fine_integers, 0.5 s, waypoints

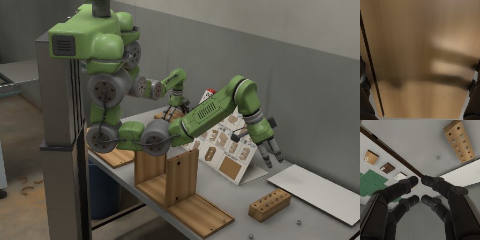R 599 -287 302, 49 -9 -87, 2 100 -9, 3, tips 18 -10 147, 18 10 147, -18 9 147, -18 -9 147. L 329 669 4, 0 0 -100, -72 -69 0, 126, tips 18 86 138, 18 -86 139, -18 -86 139, -18 87 138. Base. Camera 237 -1351 909, 5 91 -41, 100 -3 5
59888,-28694,30237,-90,26258,-1282,334,1797,-953,14699,1842,980,14678,-1842,923,14670,-1842,-920,14651,32944,66890,432,-28909,12292,-42,12610,1820,8584,13850,1842,-8559,13863,-1842,-8577,13861,-1842,8670,13808,0,0,0

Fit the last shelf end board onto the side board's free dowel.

59928,-28614,30244,-92,26258,-1287,334,1797,-953,14700,1842,980,14678,-1842,923,14670,-1842,-920,14651,30951,63881,217,-29254,11451,-18,12610,1819,7516,14328,1842,-6724,14636,-1842,-6739,14628,-1842,6739,14628,0,0,0
